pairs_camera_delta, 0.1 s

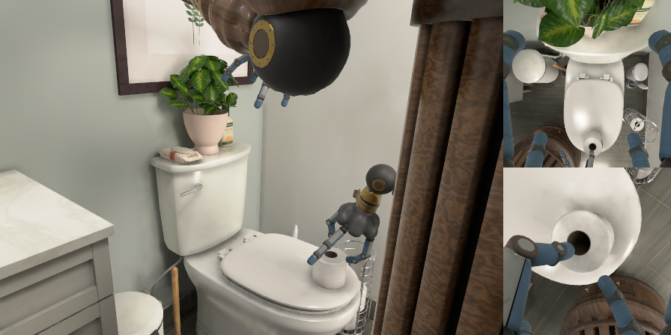R 280 255 1136, -25 79 56, 57 58 -58, 53, tips 0 -37 179, 146 0 158, 0 36 179, -146 0 158. L 14 -259 1214, -42 77 48, -7 -55 83, 195, tips 0 109 179, 110 0 179, 0 -109 179, -110 0 179. Camera 1167, 2 -95 -31

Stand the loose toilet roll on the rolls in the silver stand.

R: position x=+0 y=+1 z=+1 grip=+1 thumb thumb_x=+0 thumb_y=+0 thumb_z=+0 index index_x=+1 index_y=+0 index_z=-1 middle middle_x=+0 middle_y=+0 middle_z=+0 ring ring_x=-1 ring_y=+0 ring_z=-1 | L: position x=+0 y=+1 z=+0 thumb thumb_x=+0 thumb_y=+0 thumb_z=+1 index index_x=+0 index_y=+0 index_z=+0 middle middle_x=+0 middle_y=+0 middle_z=+0 ring ring_x=+0 ring_y=+0 ring_z=+0
